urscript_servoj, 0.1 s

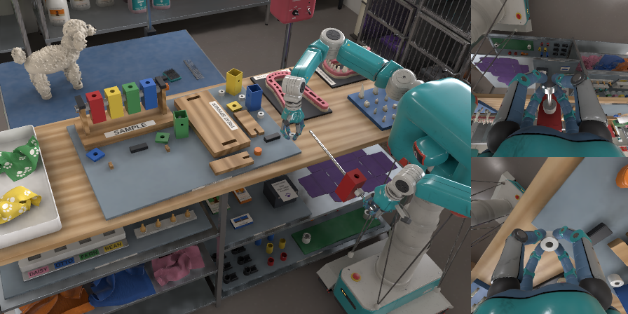R joints 75 86 -74 105 -73 77 -55, 432 -378 69, -3 17 -98, -4 -98 -17, 20, tips 0 -16 123, 16 0 123, 0 17 123, -18 0 123. L joints 108 54 -94 111 -67 54 120, 419 77 121, 3 -34 -94, 66 71 -24, 16, tips 0 14 121, 14 0 122, 0 -15 122, -15 0 122. Torso joints 398. Base. Camera 1311 730 1256, -36 -63 -69, -89 45 6
servoj([1.3037, 1.5028, -1.2879, 1.8358, -1.2720, 1.3445, -0.9526]) # right
rq_move(214) # right
set_thumb([0.000, -0.016, 0.123]) # right
set_index([0.016, 0.000, 0.123]) # right
set_middle([0.000, 0.017, 0.123]) # right
set_ring([-0.018, 0.000, 0.123]) # right
servoj([1.8811, 0.9491, -1.6456, 1.9425, -1.1703, 0.9497, 2.0997]) # left
rq_move(223) # left
set_thumb([0.000, 0.014, 0.121]) # left
set_index([0.014, 0.000, 0.122]) # left
set_middle([0.000, -0.015, 0.122]) # left
set_ring([-0.015, 0.000, 0.122]) # left
set_torso([0.398])
set_base([0.000, 0.000, 0.0000])

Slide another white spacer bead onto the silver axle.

servoj([1.2391, 1.5321, -1.2118, 1.6968, -0.9507, 1.3255, -1.0758]) # right
rq_move(243) # right
set_thumb([0.000, 0.000, 0.114]) # right
set_index([-0.007, 0.000, 0.109]) # right
set_middle([0.000, -0.006, 0.108]) # right
set_ring([0.005, 0.000, 0.109]) # right
servoj([1.8766, 0.9565, -1.6419, 1.9467, -1.1690, 0.9411, 2.0955]) # left
rq_move(254) # left
set_thumb([0.000, -0.011, 0.104]) # left
set_index([-0.023, -0.008, 0.091]) # left
set_middle([-0.002, 0.023, 0.085]) # left
set_ring([0.026, -0.005, 0.074]) # left
